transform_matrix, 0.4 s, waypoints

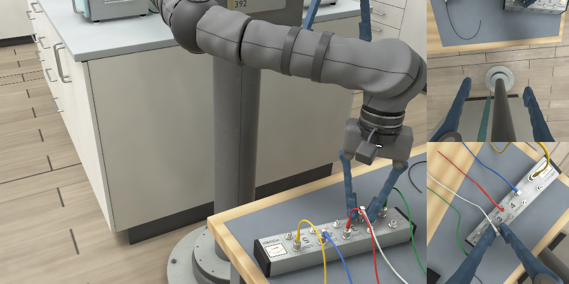R 694 -131 56, 6 -6 -100, -72 -70 0, 10. L 416 2 262, 0 0 -100, -24 -97 0, 124. Camera 1103 -607 546, -77 37 -52, 43 90 -1
right matrix: 0.695 -0.717 0.060 0.694 -0.714 -0.697 -0.059 -0.131 0.085 -0.002 -0.996 0.056; gripper: 0.010
left matrix: 0.971 -0.239 -0.001 0.416 -0.239 -0.971 -0.001 0.002 0.000 0.001 -1.000 0.262; gripper: 0.124

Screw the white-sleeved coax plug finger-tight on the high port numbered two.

right matrix: 0.526 -0.849 0.046 0.694 -0.846 -0.528 -0.071 -0.131 0.084 -0.001 -0.996 0.056; gripper: 0.020
left matrix: 0.971 -0.239 0.000 0.416 -0.239 -0.971 -0.001 0.002 0.000 0.001 -1.000 0.262
